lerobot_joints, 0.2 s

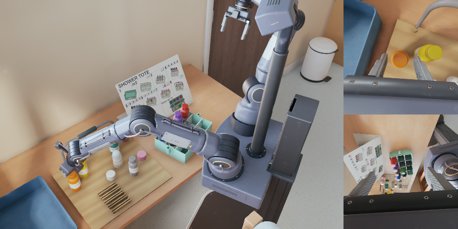R joints -27 -10 -59 81 -4 101 -112, 279 -442 471, 8 38 -92, -98 21 0, 110. L joints 14 58 -26 57 27 40 -51, 672 440 146, 43 -5 -90, -13 -99 0, 55. Torso joints 592. Base. Camera -168 1067 1412, 33 -63 -70, -89 -46 0
{"right_j1.pos": -26.8, "right_j2.pos": -9.9, "right_j3.pos": -59.4, "right_j4.pos": 81.2, "right_j5.pos": -4.4, "right_j6.pos": 101.0, "right_j7.pos": -112.1, "right_grip.pos": 100, "left_j1.pos": 13.6, "left_j2.pos": 57.8, "left_j3.pos": -25.7, "left_j4.pos": 56.8, "left_j5.pos": 27.5, "left_j6.pos": 39.8, "left_j7.pos": -50.9, "left_grip.pos": 50, "t1.pos": 591.6, "forward.pos": 0.0, "left.pos": 0.0, "turn_left.pos": 0.0}

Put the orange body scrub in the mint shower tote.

{"right_j1.pos": -26.8, "right_j2.pos": -9.9, "right_j3.pos": -59.3, "right_j4.pos": 81.2, "right_j5.pos": -4.4, "right_j6.pos": 101.0, "right_j7.pos": -112.1, "right_grip.pos": 100, "left_j1.pos": 15.1, "left_j2.pos": 60.3, "left_j3.pos": -24.4, "left_j4.pos": 56.1, "left_j5.pos": 27.9, "left_j6.pos": 37.7, "left_j7.pos": -52.0, "left_grip.pos": 21, "t1.pos": 591.7, "forward.pos": 0.0, "left.pos": 0.0, "turn_left.pos": 0.0}
